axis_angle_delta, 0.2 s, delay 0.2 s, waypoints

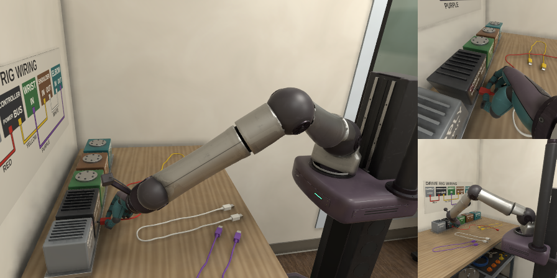R 745 -5 856, 55 -4 -83, -3 -100 2, 3, tips 17 32 108, 18 57 111, 6 43 65, -9 41 58, -20 38 54. Base. Camera 651 678 1380, -24 -90 -37, -97 23 7

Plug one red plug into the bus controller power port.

position: 0.5 0.2 0.0; rotation: 0.52 0.04 -0.85 2.9; gripper: 0.0; thumb: 0.3 2.2 -1.5; index: 0.7 -2.7 -2.2; middle: 0.0 0.0 0.0; ring: 0.0 0.0 -0.1; little: 0.1 0.0 0.0
base: 0.0 0.0 0.0
